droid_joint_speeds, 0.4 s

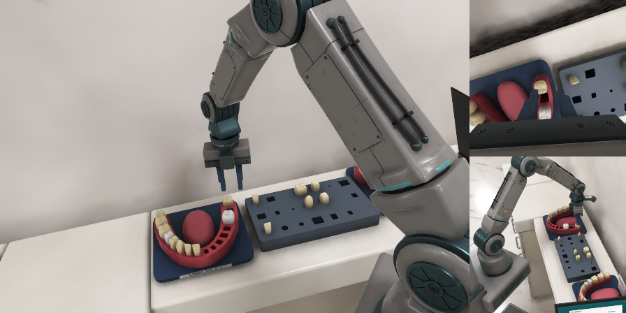R joints 14 36 -7 101 6 43 30, 552 -173 104, 1 0 -100, -82 -58 0, 32. Torso joints 532. Base. Camera 78 379 627, 54 -66 -52, -81 -58 -11

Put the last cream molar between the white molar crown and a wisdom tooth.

[0.08, -0.13, -0.38, 0.28, 0.29, -0.09, 0.76, 0.61, 0.000, 0.000, 0.000, 0.000]
